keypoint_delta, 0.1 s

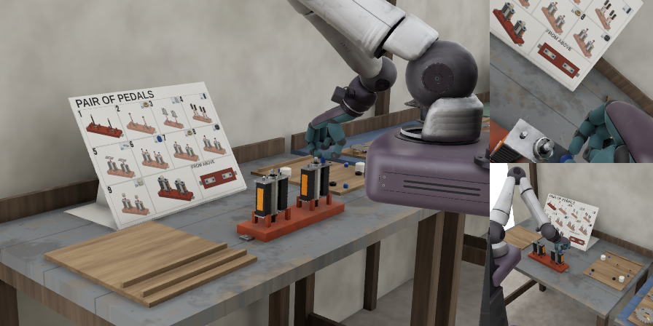R 181 339 1419, -2 100 3, -74 -4 67, 0, tips 18 35 106, 19 56 107, 7 44 74, -10 40 66, -22 39 60. Base. Camera 1261, 0 24 97, 100 -1 0

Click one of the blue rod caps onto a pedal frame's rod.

R501506498496501504503501498t500505497i501494497m500500499r500500499l501499500 B500500500
